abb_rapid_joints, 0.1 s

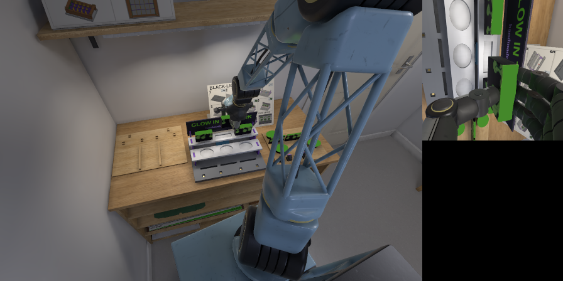R joints 38 15 20 131 -9 13 0, 592 -177 1130, 36 -7 -93, 91 -18 36, 19, tips 0 -1 166, 30 41 178, 0 41 178, -30 41 178. Torso joints 634. Base. Camera 10 174 1781, 59 -25 -77, -38 -92 0
MoveAbsJ [38.1,15.5,20.1,131.4,-9.4,13.0,-0.1], vmax, fine, tool0;
g_MoveTo 18.9;
Set_thumb [0.0,-1.1,166.2];
Set_index [30.3,41.1,178.3];
Set_middle [0.0,41.1,178.3];
Set_ring [-30.3,40.9,178.1];
Set_torso [633.8];
Set_base [0.0,0.0,0.0];

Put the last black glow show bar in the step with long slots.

MoveAbsJ [32.3,18.2,16.3,132.0,-16.4,8.6,8.3], vmax, fine, tool0;
g_MoveTo 4.1;
Set_thumb [0.0,5.2,162.2];
Set_index [30.3,35.6,177.4];
Set_middle [0.0,35.7,177.5];
Set_ring [-30.3,36.2,177.8];
